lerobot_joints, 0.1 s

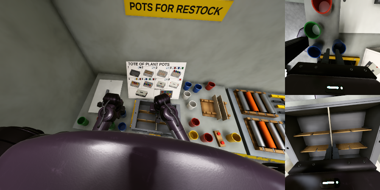R joints -7 4 -29 107 -1 -99 -149, 366 -59 83, 0 -1 -100, 0 100 -1, 2. L joints -22 6 -11 121 11 -98 -89, 330 190 98, 0 0 -100, 100 -1 0, 18. Torso joints 878. Base. Camera 120 10 753, 50 7 -86, 13 -99 0
{"right_j1.pos": -6.8, "right_j2.pos": 4.2, "right_j3.pos": -29.3, "right_j4.pos": 106.5, "right_j5.pos": -0.7, "right_j6.pos": -98.6, "right_j7.pos": -149.5, "right_grip.pos": 2, "left_j1.pos": -22.3, "left_j2.pos": 6.2, "left_j3.pos": -10.9, "left_j4.pos": 121.3, "left_j5.pos": 11.3, "left_j6.pos": -98.1, "left_j7.pos": -89.1, "left_grip.pos": 17, "t1.pos": 877.9, "forward.pos": 0.0, "left.pos": 0.0, "turn_left.pos": 0.0}

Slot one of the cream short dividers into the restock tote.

{"right_j1.pos": -7.1, "right_j2.pos": 4.5, "right_j3.pos": -29.4, "right_j4.pos": 103.3, "right_j5.pos": -1.1, "right_j6.pos": -94.7, "right_j7.pos": -148.9, "right_grip.pos": 0, "left_j1.pos": -22.3, "left_j2.pos": 6.2, "left_j3.pos": -10.9, "left_j4.pos": 121.3, "left_j5.pos": 11.3, "left_j6.pos": -98.1, "left_j7.pos": -89.1, "left_grip.pos": 17, "t1.pos": 878.0, "forward.pos": 0.0, "left.pos": -0.1, "turn_left.pos": 0.0}
